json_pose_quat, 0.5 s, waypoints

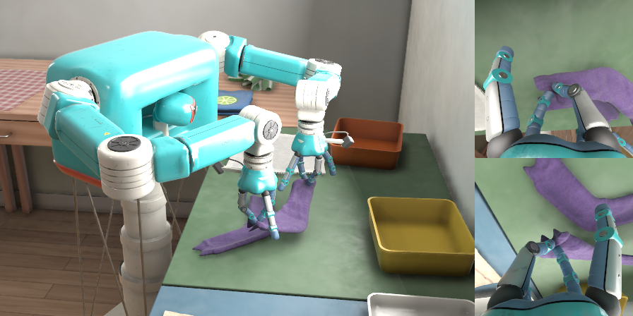R 446 -134 892, 0 0 -100, 53 85 0, 0, tips 0 -6 124, 79 0 121, 0 6 124, -82 0 120. L 455 89 892, 1 -1 -100, 91 -42 1, 0, tips 0 6 124, 78 0 121, 0 -7 124, -81 0 120. Base. Camera 1021 -1099 1545, -49 76 -42, 84 54 0
{"right": {"position": [0.446, -0.134, 0.892], "rotation": [0.001, -0.275, -0.962, 0.001], "gripper": 0.000, "thumb": [0.000, -0.006, 0.124], "index": [0.079, 0.000, 0.121], "middle": [0.000, 0.006, 0.124], "ring": [-0.082, 0.000, 0.120]}, "left": {"position": [0.455, 0.089, 0.892], "rotation": [0.005, 0.842, 0.539, 0.001], "gripper": 0.000, "thumb": [0.000, 0.006, 0.124], "index": [0.078, 0.000, 0.121], "middle": [0.000, -0.007, 0.124], "ring": [-0.081, 0.000, 0.120]}, "base": [0.000, 0.000, 0.000]}

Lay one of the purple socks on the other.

{"right": {"position": [0.378, -0.153, 0.874], "rotation": [0.006, -0.223, -0.975, 0.004], "gripper": 0.001, "thumb": [0.000, 0.026, 0.095], "index": [0.076, 0.000, 0.122], "middle": [0.000, -0.034, 0.079], "ring": [-0.085, 0.000, 0.117]}, "left": {"position": [0.371, 0.073, 0.872], "rotation": [0.004, 0.814, 0.581, -0.004], "thumb": [0.000, -0.026, 0.095], "index": [0.075, 0.000, 0.122], "middle": [0.000, 0.032, 0.081], "ring": [-0.085, 0.000, 0.117]}, "base": [0.000, 0.000, -0.001]}
